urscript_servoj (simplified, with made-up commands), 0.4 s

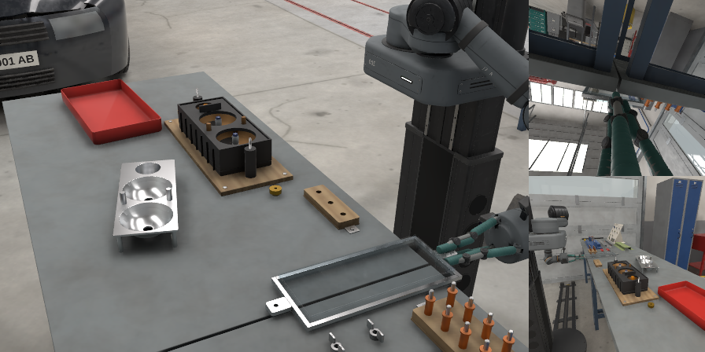R joints -65 -55 115 58 -99 116 -102, 267 411 8, 100 0 1, 1 54 -84, 15. Torso joints 867. Base. Camera 946 1074 667, -37 -80 -48, -91 42 0
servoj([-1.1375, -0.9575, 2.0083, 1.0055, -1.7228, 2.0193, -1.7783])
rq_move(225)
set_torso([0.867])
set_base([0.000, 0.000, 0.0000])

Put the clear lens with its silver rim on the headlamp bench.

servoj([-1.1405, -0.9520, 2.0182, 0.9941, -1.7211, 2.0134, -1.7776])
rq_move(179)
set_torso([0.868])
set_base([0.000, 0.000, -0.0002])
